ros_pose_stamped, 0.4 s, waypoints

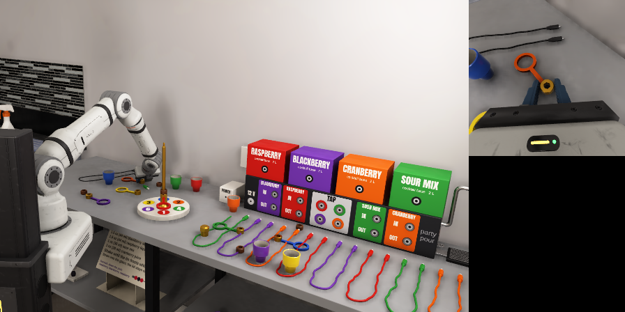R 775 -171 878, 66 37 -66, 49 -87 0, 31. Base. Camera -1110 -522 1518, 97 -5 -26, -4 -100 5
pose: {position: {x: 0.7752, y: -0.1711, z: 0.8781}, orientation: {x: -0.881, y: -0.228, z: -0.401, w: 0.103}}
gripper: {position: 0.0308}
base: {forward: 0.0000, left: 0.0000, turn_left: 0.000}

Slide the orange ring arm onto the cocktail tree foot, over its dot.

pose: {position: {x: 0.7745, y: -0.1707, z: 0.8837}, orientation: {x: -0.881, y: -0.228, z: -0.401, w: 0.103}}
gripper: {position: 0.0013}
